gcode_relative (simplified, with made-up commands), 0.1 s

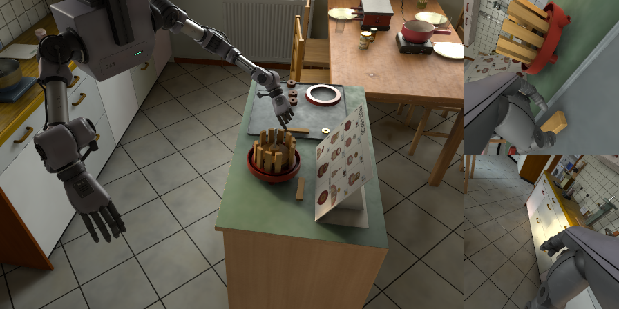R 592 -425 1182, 0 0 -100, 100 0 0, 96, tips 15 -12 123, 26 105 124, 5 106 125, -16 106 122, -40 102 103. L 438 544 846, 38 26 -89, -68 72 -9, 20, tips 15 -22 125, 23 -70 125, 5 -44 74, -11 -40 66, -27 -38 60. Base. Camera 1247 -609 1929, -53 52 -67, 72 70 -3

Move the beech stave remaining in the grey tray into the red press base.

G4 P0
